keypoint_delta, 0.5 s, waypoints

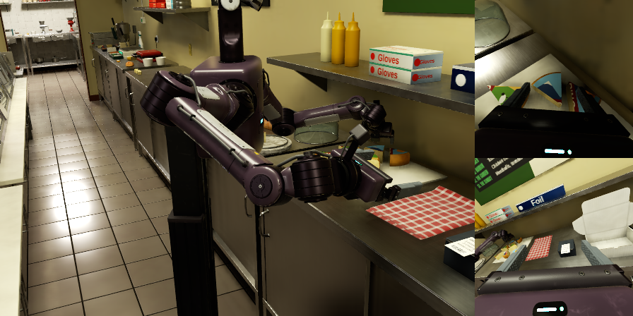R 276 334 852, 80 18 57, 52 27 -81, 110. L 538 585 1835, 29 67 68, 92 0 -39, 95. Base. Camera 688, -2 33 94, 100 5 0

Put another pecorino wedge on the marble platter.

R500500499 L575529401487469545477470515 B500500500
